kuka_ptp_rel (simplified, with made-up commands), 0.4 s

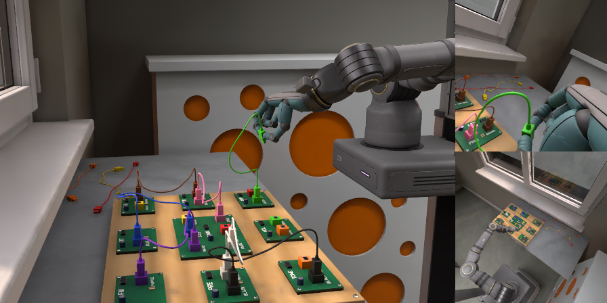R joints -104 75 -86 89 19 66 106, 453 264 956, 47 -10 -88, 33 -90 28, 4, tips 15 27 90, 15 48 92, 6 37 53. Torso joints 511. Base. Camera 660 1149 1133, -16 -96 -22, -99 16 -1

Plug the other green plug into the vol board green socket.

PTP_REL {A1 5.41, A2 6.57, A3 0.38, A4 -15.74, A5 4.75, A6 10.37, A7 21.14}
GRIP(0.0)
